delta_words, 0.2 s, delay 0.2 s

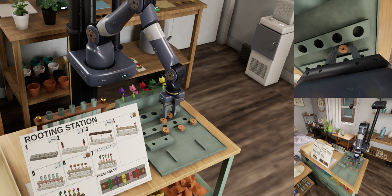R 188 989 1287, 0 100 0, 85 0 53, 42. Base. Camera 1019, 5 58 82, 100 -8 0

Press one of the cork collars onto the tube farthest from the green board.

R down 3 tipaway 0
